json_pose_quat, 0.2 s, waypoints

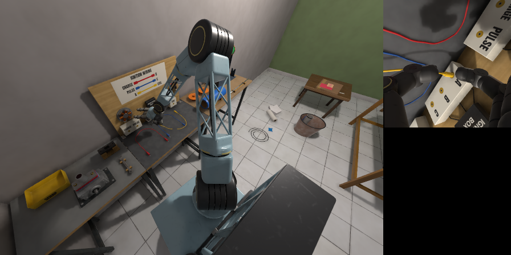R 754 -37 102, 51 22 -83, 63 57 53, 25, tips 0 -25 158, 30 116 165, 0 23 160, -30 125 157. Base. Camera 1 155 830, 52 -41 -75, -62 -78 0
{"arm": {"position": [0.754, -0.037, 0.102], "rotation": [0.189, 0.410, 0.865, 0.217], "gripper": 0.025, "thumb": [0.000, -0.025, 0.158], "index": [0.030, 0.116, 0.165], "middle": [0.000, 0.023, 0.160], "ring": [-0.030, 0.125, 0.157]}, "base": [0.000, 0.000, 0.000]}

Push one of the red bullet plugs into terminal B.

{"arm": {"position": [0.748, -0.033, 0.103], "rotation": [0.195, 0.443, 0.852, 0.198], "thumb": [0.000, -0.026, 0.158], "index": [0.030, 0.121, 0.160], "middle": [0.000, 0.023, 0.159], "ring": [-0.030, 0.124, 0.157]}}
